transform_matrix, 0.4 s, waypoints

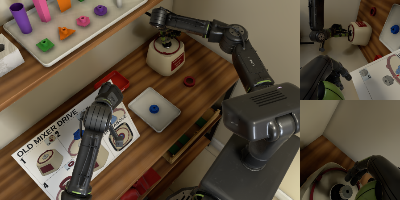R 590 -427 166, 2 1 -100, -2 -100 -1, 34, tips 15 22 124, 23 71 125, 7 71 125, -10 40 66, -21 39 59. L 517 62 304, 68 -8 -73, 11 99 0, 31, tips 15 -15 124, 15 -78 126, 6 -44 74, -10 -40 66, -21 -39 60. Base. Camera 65 410 1144, 33 -44 -84, -79 -61 1
right matrix: 1.000 -0.019 0.017 0.590 -0.019 -1.000 0.012 -0.427 0.017 -0.012 -1.000 0.166; gripper: 0.034; thumb: 0.015 0.022 0.124; index: 0.023 0.071 0.125; middle: 0.007 0.071 0.125; ring: -0.010 0.040 0.066; little: -0.021 0.039 0.059
left matrix: -0.721 0.109 0.684 0.517 0.079 0.994 -0.076 0.062 -0.688 -0.001 -0.725 0.304; gripper: 0.031; thumb: 0.015 -0.015 0.124; index: 0.015 -0.078 0.126; middle: 0.006 -0.044 0.074; ring: -0.010 -0.040 0.066; little: -0.021 -0.039 0.060
base: 0.000 0.000 0.000

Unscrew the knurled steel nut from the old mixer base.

right matrix: 0.924 -0.382 0.013 0.588 -0.382 -0.924 0.014 -0.426 0.006 -0.018 -1.000 0.165
left matrix: -0.720 0.110 0.685 0.517 0.079 0.994 -0.076 0.062 -0.689 -0.001 -0.725 0.304; thumb: 0.015 -0.016 0.124; index: 0.015 -0.079 0.126; middle: 0.006 -0.044 0.075; ring: -0.010 -0.041 0.066
